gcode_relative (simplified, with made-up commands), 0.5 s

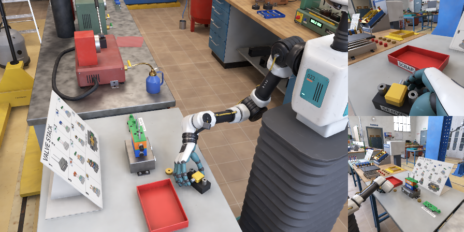R 415 -149 842, -9 66 -74, 97 24 10, 68, tips 15 5 124, 21 88 125, 4 88 126, -13 100 120, -27 91 108. Base. Camera 906 539 1725, -41 -71 -58, -88 48 2

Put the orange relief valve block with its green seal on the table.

G91 G1 X12.2 Y-43.4 Z57.8 A-1.4 B0.1 C-0.5 S66.8
M100 (ring) 0.1 -13.2 1.1
M100 (little) -0.3 -1.0 0.9
